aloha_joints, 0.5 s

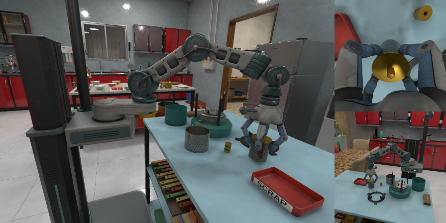R joints 19 18 50 64 0 65 -68, 615 -357 80, 0 0 -100, 86 51 0, 60, tips 0 -39 157, 40 0 157, 0 41 157, -39 0 157. Torso joints 578. Base. Camera 72 -758 374, 33 90 -29, 94 -34 2
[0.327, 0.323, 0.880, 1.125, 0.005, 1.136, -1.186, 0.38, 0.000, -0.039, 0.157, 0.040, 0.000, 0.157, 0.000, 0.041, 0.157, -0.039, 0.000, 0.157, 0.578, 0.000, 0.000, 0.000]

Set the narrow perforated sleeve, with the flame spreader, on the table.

[0.325, 0.322, 0.904, 1.132, 0.005, 1.105, -1.184, 0.28, 0.000, -0.031, 0.155, 0.026, -0.001, 0.153, 0.000, 0.027, 0.153, -0.025, -0.001, 0.153, 0.579, 0.000, 0.000, 0.000]
